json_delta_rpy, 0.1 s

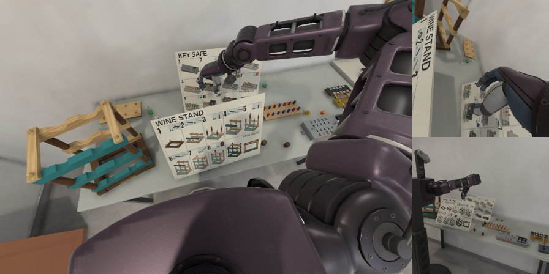R 498 -122 263, 4 -3 -100, 63 78 0, 38, tips 13 14 104, 20 64 105, 5 64 106, -8 34 55, -18 33 49. Base. Camera 113 -17 642, 44 -10 -89, -23 -97 0

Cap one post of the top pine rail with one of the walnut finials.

{"arm": {"position": {"x": 0.4, "y": -20.7, "z": -8.5}, "rotation": {"roll": 0.5, "pitch": -0.3, "yaw": -0.2}}}
